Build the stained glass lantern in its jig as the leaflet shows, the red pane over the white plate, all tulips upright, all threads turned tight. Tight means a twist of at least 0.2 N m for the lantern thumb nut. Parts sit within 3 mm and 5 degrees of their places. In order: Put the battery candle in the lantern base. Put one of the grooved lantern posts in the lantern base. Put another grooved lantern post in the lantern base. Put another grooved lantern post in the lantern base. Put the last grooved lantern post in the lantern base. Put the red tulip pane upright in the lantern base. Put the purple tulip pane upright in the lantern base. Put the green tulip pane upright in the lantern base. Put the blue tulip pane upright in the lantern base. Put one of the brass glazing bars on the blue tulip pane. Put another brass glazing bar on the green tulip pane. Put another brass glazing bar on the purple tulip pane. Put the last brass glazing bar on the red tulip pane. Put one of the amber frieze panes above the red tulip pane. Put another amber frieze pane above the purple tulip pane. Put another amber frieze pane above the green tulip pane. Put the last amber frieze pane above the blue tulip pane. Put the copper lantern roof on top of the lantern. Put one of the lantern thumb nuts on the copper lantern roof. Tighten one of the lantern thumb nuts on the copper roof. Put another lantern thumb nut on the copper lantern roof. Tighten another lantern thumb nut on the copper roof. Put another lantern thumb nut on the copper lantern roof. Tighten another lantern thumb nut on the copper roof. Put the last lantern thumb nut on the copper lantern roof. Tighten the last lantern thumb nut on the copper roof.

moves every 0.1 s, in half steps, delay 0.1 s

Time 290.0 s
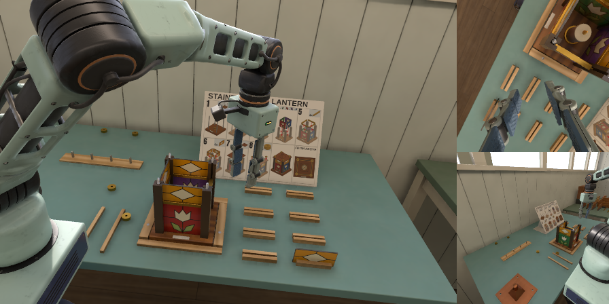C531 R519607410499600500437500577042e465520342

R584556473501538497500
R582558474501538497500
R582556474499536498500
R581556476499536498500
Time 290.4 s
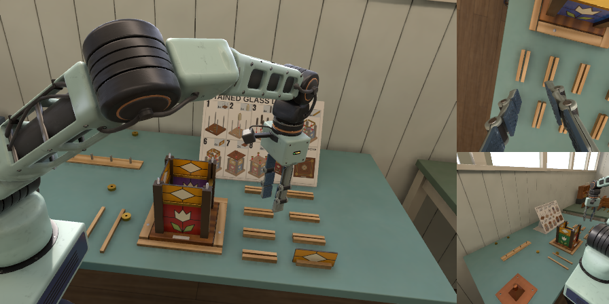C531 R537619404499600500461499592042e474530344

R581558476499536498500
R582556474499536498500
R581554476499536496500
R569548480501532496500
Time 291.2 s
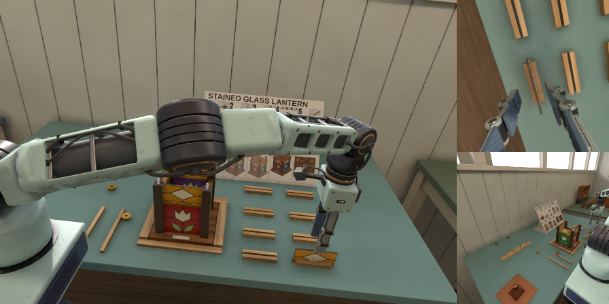C531 R566639395499600500506500600042e490554354

R504502499
hold
hold
R501506502
R501516502
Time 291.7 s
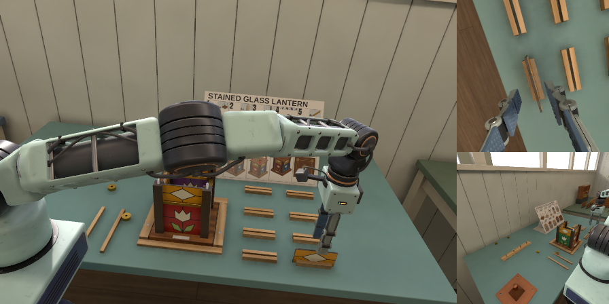C531 R567640395500600500507500600042e491555354

R499528503499500498500
R499534503
R499536503
R501534502
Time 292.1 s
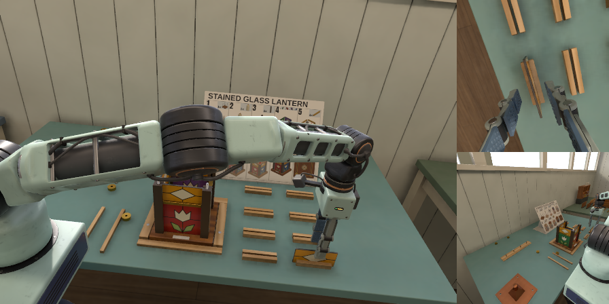C531 R567645395500600500507500600042e491557354

R500526500
R500518500
hold
hold
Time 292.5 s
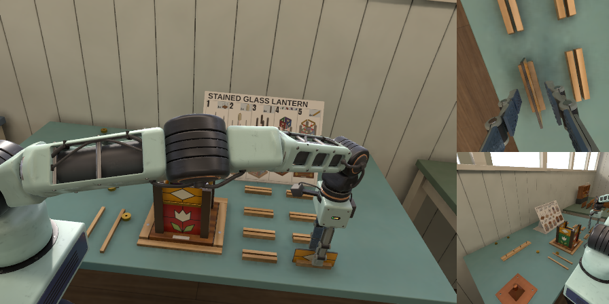C531 R567651395500600500507500600042e492560354

R500500500500500500460
R500500500500500500460
R500500500500500500460
R500500500500500500466
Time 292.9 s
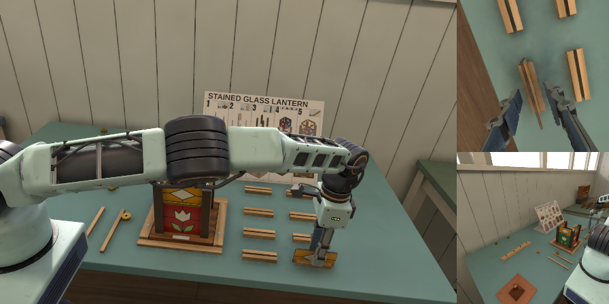C531 R567652395500600500507500600034e492560354

hold
hold
hold
hold
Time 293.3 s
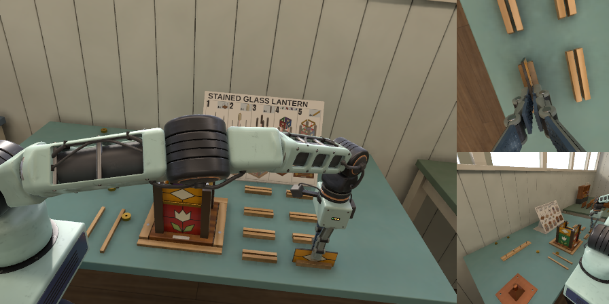C531 R567652395501600500507500600003e492560354

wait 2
R500490500
R500480500
R498462501
R496450501500498500500
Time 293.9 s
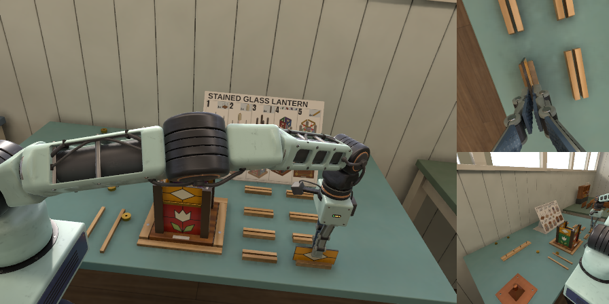C531 R567649395500600500507500600003e492559354

R491444503500492500500
R483442506500486500500
R470446512501478502500
R462456517501472502500
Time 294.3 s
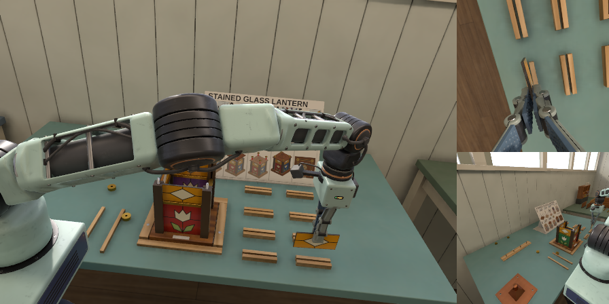C531 R564636396501600500499500600003e489552353

R456464519501466502500
R452468521501464502500
R450470521501464502500
R450470521501464502500e478464491
